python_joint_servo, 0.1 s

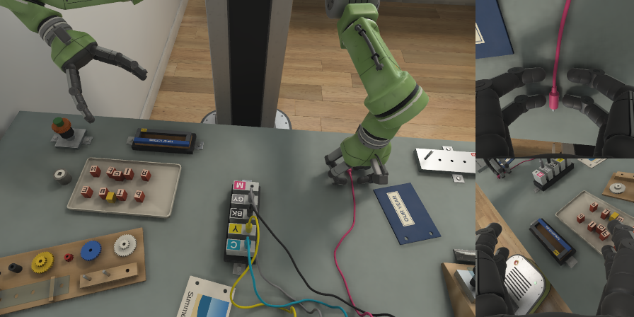R joints 64 -46 88 56 115 -148 66, 362 -333 151, 54 62 -57, 65 -74 -18, 126, tips 18 -74 147, 18 74 147, -18 74 147, -18 -74 147. L joints -1 -8 59 44 39 -116 129, 518 185 2, 0 0 -100, -2 -100 0, 23, tips 19 21 131, 18 -18 130, -18 -18 130, -18 18 131. Torso joints 722. Base. Camera 859 -98 625, -55 3 -84, 7 100 -1
right.servo_j([1.110, -0.811, 1.532, 0.984, 2.015, -2.576, 1.153])
right.gripper.move(0.126)
right.move_thumb(0.018, -0.074, 0.147)
right.move_index(0.018, 0.074, 0.147)
right.move_middle(-0.018, 0.074, 0.147)
right.move_ring(-0.018, -0.074, 0.147)
left.servo_j([-0.026, -0.142, 1.027, 0.771, 0.681, -2.029, 2.251])
left.gripper.move(0.023)
left.move_thumb(0.019, 0.021, 0.131)
left.move_index(0.018, -0.018, 0.130)
left.move_middle(-0.018, -0.018, 0.130)
left.move_ring(-0.018, 0.018, 0.131)
torso.move(0.722)
base.move(0.000, 0.000, 0.000)

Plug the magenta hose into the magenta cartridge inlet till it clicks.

left.servo_j([-0.025, -0.139, 1.018, 0.771, 0.674, -2.018, 2.244])
left.gripper.move(0.015)
left.move_thumb(0.019, 0.017, 0.131)
left.move_index(0.018, -0.013, 0.130)
left.move_middle(-0.018, -0.013, 0.130)
left.move_ring(-0.018, 0.013, 0.131)
